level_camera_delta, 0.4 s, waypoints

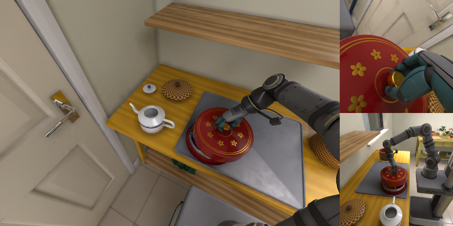R 213 491 317, 1 100 0, -100 1 -6, 16, tips 12 26 103, 18 56 104, 4 54 104. Base. Camera 1439, 0 78 62, 100 0 0

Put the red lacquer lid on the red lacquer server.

R473520512501500501485t505522492i498483495m500495498 B500500500
